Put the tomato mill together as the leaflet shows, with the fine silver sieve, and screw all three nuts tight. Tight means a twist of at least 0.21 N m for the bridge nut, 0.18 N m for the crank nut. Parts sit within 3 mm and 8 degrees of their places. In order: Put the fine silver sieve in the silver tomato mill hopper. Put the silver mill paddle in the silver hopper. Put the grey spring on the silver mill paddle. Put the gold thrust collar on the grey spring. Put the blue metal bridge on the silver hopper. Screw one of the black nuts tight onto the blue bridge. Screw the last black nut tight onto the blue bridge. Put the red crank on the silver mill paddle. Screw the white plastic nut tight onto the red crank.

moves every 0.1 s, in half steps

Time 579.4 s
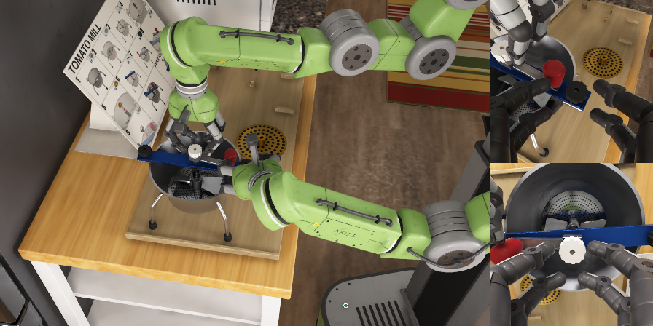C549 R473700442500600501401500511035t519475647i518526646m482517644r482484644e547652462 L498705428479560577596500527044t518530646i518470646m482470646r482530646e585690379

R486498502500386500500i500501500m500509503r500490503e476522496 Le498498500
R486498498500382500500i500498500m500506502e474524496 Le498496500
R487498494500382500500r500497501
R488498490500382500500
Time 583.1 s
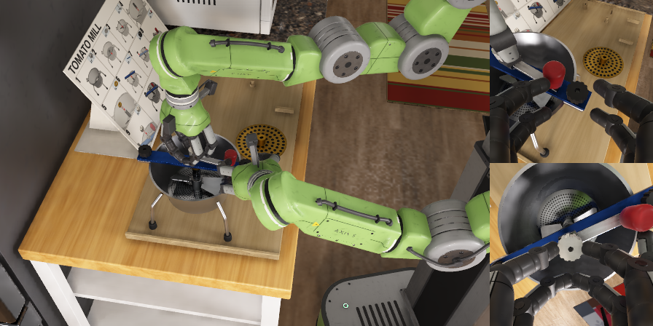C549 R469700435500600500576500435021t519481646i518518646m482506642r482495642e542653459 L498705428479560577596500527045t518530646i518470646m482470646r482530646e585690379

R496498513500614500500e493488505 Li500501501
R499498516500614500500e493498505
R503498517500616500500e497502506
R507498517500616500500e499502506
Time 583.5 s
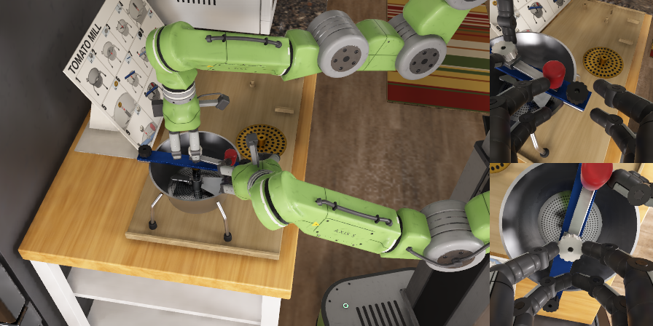C549 R468700438500600500502500400021t518481646i518518646m482506642r482495642e542651460 L498705429479560577596500527045t518530646i518470647m482470646r482530646e585690379

R511498516500614500500e501500506
R516498513500614498500e503502507
R518498511500614498500e507498505 Le496502499
R521498510500614500500e507500505 Li500501499
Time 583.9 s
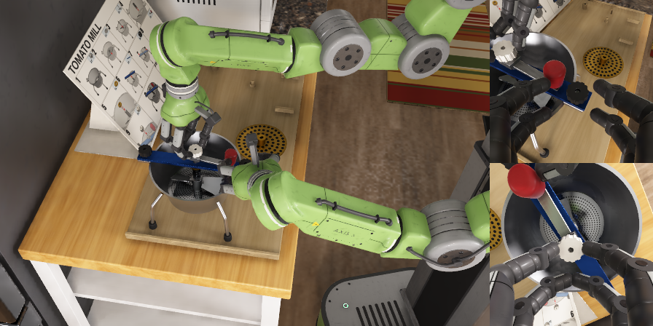C549 R469700442500600500427500432021t518481646i518518646m482506642r482495642e543652462 L498705429479560577596500527044t518530646i518470647m482470646r482530646e585690379

R521498506500614500500e510504504
R524498502500614498500e512498502 Le496502499
R525498498500610498500e510498500
R521498496500596498500e506500499
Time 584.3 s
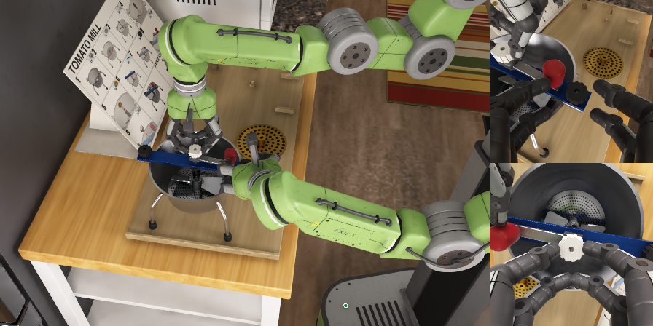C549 R473700443500600500400500508021t518482646i518519646m482506642r482495642e547652463 L498705429479560577596500527044t518530646i518470646m482470646r482530646e585691379

R517498495500574500500t500513495i500480492m500492496r500508496e502502498
R513498494500550500500t500505499i500493498m500497499r500503499
R509498495500530498500t500499500i500501500m500501500r500499500
R507498497500516498500t500499500m500501500r500499500
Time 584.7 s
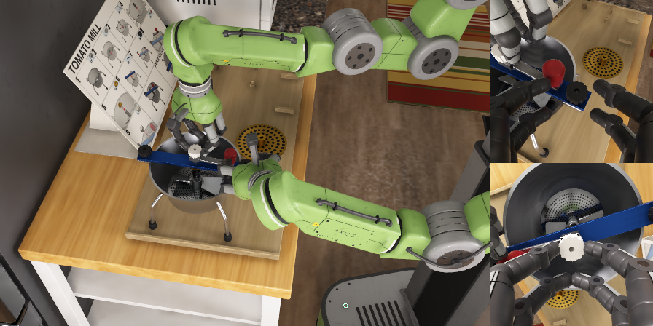C549 R475700442500600500412500547024t518481647i518521646m482507642r482494642e548652463 L498705429479560577596500527044t518530646i518470646m482470646r482530646e585691379

R505498497500502500500t500498500i500501500m500502500r500498500
R502500500500484500500t500498500i500501500m500502500r500498500 Li500500501
R500500502500466500500t500495500i500504500m500508501r500492501 Li500499500
R493500503498436500500i500505500m500512503r500487503
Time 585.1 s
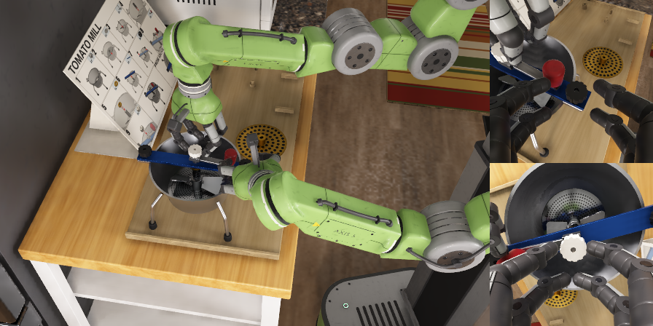C549 R474700442500600500407500538030t518478647i518524646m482510642r482490642e548652463 L498705428479560577596500527044t518530646i518470647m482470646r482530646e585691379

R489500504498408500500m500512503r500487503
R486498502500396500500i500501500m500509503r500490503
R486498498500396500500i500498500m500506502e477522494 Le498498500
R489498494500394500500r500497501
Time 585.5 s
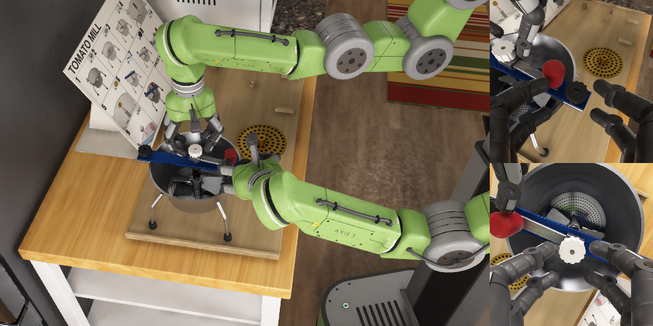C549 R471700442500600500405500468035t518475647i518527646m482523646r482477646e544655462 L498705429479560577596500527045t518530646i518470646m482470646r482530646e585690379

R489500492500394500500
R490498488500396502500
R494498487500394502500m500501500r500499500
R496498485500394500500
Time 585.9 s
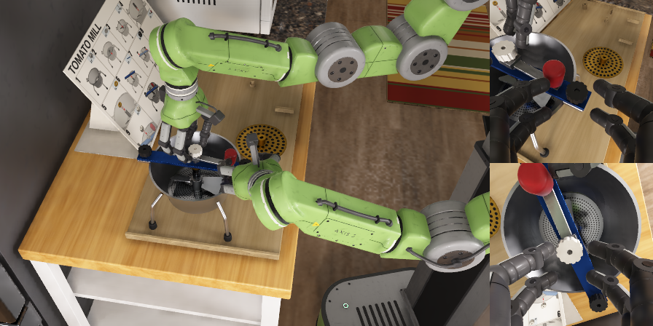C549 R469701440500600500455500411034t518475647i518525646m482524646r482476646e541659461 L498705429479560577596500527045t518530646i518470646m482470646r482530646e585690379

R498498486500394500500e489502492
R503498484500394500500e495496493
R505498485500396500500e499496492
R509498485500396500500e501500494
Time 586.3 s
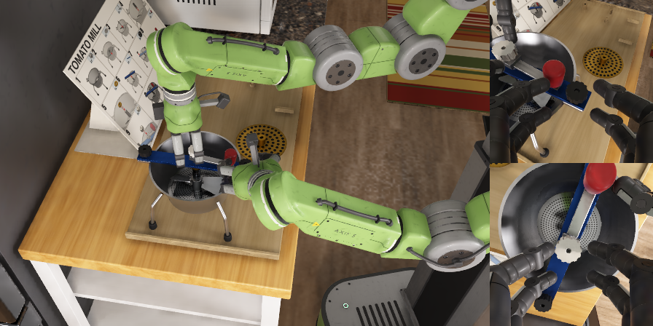C549 R468700437500600500531500405034t518475647i518525646m482525646r482475646e540659459 L498705429479560577596500527045t518530646i518470646m482470646r482530646e585690379

R513498486500394500500e503502494
R514498488500394500500e507504495
R516498491498396500500e505502497
R517500495498396500500e510498500 Le498500500
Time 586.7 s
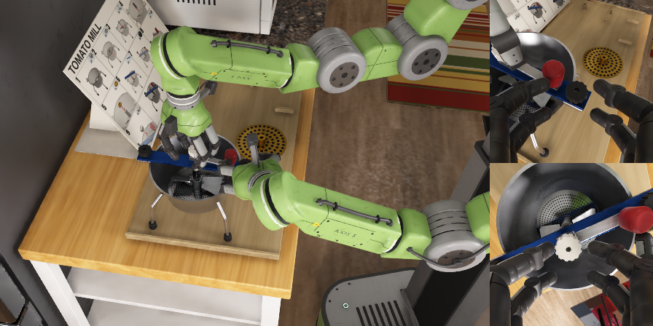C549 R471700434500600500589500454034t518475647i518525646m482525646r482475646e541659458 L498705428479560577596500527045t518530646i518469646m482470646r482530646e585690379

R517500497500398500500e510500500 Li500501500
R514498498500414500500e506502499
R512498500500434500500t500503500i500498500m500498500r500502500e506500501
R508498499500460500500t500509500i500492500m500492500r500508500e504500501
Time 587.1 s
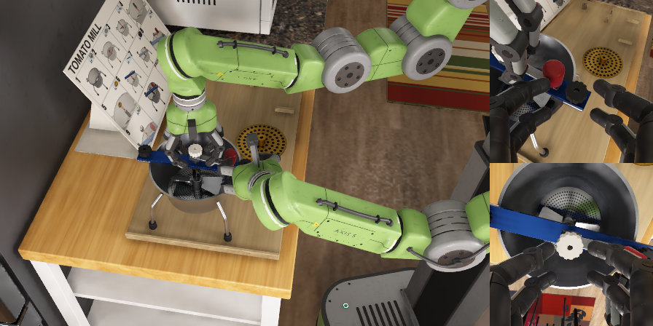C549 R473700434500600500599500515033t518476647i518525646m482525646r482475646e543659458 L498704428479560577596500527044t518530646i518470646m482470646r482530646e585690379

R506500501500478500500t500511500i500489500m500488500r500512500e500502500
Rt500502499i500497499m500497499r500503499
Rt500507496i500491496m500492496r500508496
R504500501500500500500t500513493i500481491m500485492r500515492
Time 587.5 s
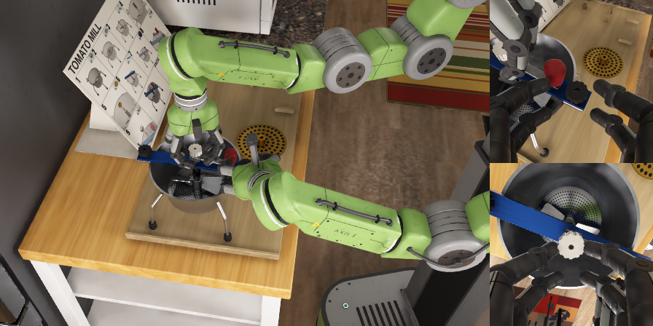C549 R474701434500600500597500525024t518480647i518520646m482516645r482484645e544659458 L498705428479560577596500527044t518530646i518470646m482470646r482530646e585690379

R504498501t500517493i500477490m500481491r500519491
Rm500487494r500513494
Rt500518493i500476490m500489496r500511496
hold
Ri500476490
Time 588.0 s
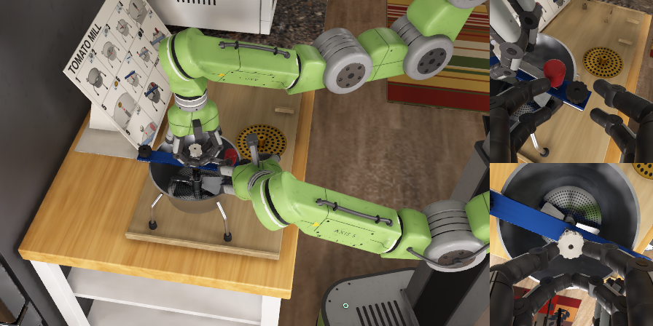C549 R474701434500600500597500525021t518482646i518518645m482506642r482494641e544660458 L498705428479560577596500527044t518530646i518470646m482470646r482530646e585690379

R502496500500512500500t501527487i500465481m500479487r500521487
R498496500500536500500t501531483i500458474m500473481r500527481
R492496501500564500500t500533482i500457473m500471480r500529480
R487496504500592500500
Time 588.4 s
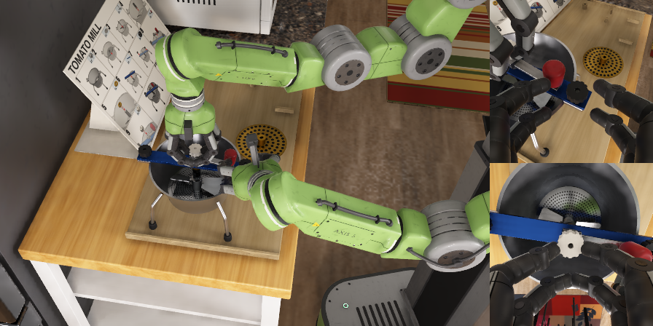C549 R472701433500600500600500493019t518482646i518517645m482505641r482495641e543658458 L498705428479560577596500527044t518530646i518470646m482470646r482530646e585690379

R484496507500610500500r500528481
R486496512502616502500
R489496514502616500500
R493496517500616500500
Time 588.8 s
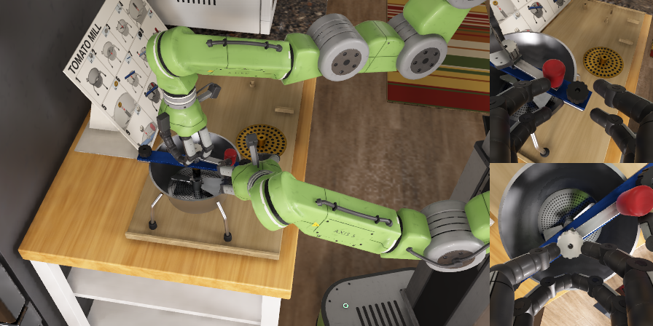C549 R468701436500600500561500421019t517482646i518517645m482505641r482495641e541652459 L498705428479560577596500527044t518530646i518470646m482470646r482530646e585690379

R497498520500616500500e495490507
R501498520500616500500e495502507
R504496521500616500500e497502508 Li500500501
R509498520500618500500e501502508
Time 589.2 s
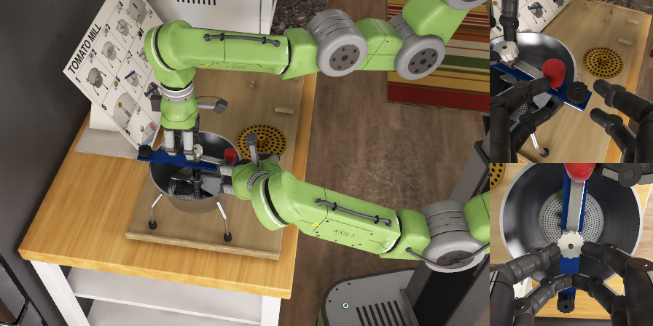C549 R467701439500600500492500400019t517482646i518517645m482505641r482495641e541651461 L498705429479560577596500527044t518530646i518470647m482470646r482530646e585691379

R513498519502616500500e505504507
R518498515500616498500e505504507
R522498514500616498500e507502507 Li500500499
R523498510500616498500e513498506 Li500501499e496498499
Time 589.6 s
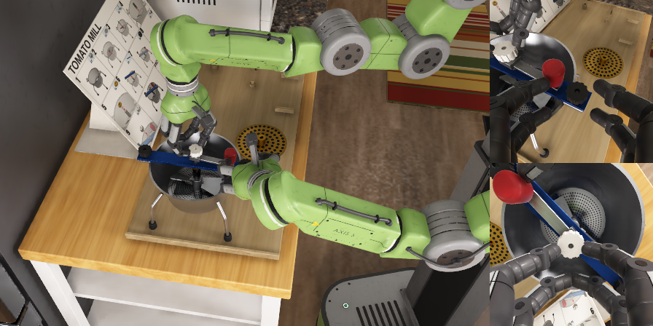C549 R469701444500600500414500449019t517483646i518518645m482505641r482495641e543652463 L498705429479560577596500527045t518530646i518469647m482470646r482530646e585690379

R526498504500616500500e511502504
R526496501500616500500e514498502 Le496504499
R523496498500604498500e510498500
R519498495500584498500e506496499
